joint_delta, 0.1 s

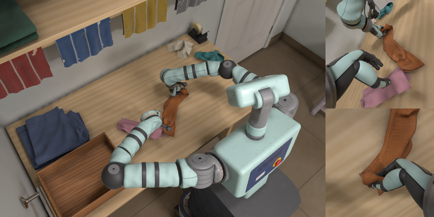R joints 97 20 -89 57 118 -108 -4, 570 -90 839, 9 -82 -56, -6 56 -83, 1, tips 12 28 105, 18 41 105, 3 42 105. L joints 76 82 -69 132 81 -56 50, 445 172 906, 0 0 -100, -74 67 0, 37, tips 13 -14 104, 18 -64 105, 3 -64 105. Torso joints 194. Base. Camera -114 575 2052, 44 -35 -83, -60 -80 2

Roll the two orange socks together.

R499500499499499500501499t505539479i496477486m502488493 L500500500500500500500500t500500500i500500500m500500500
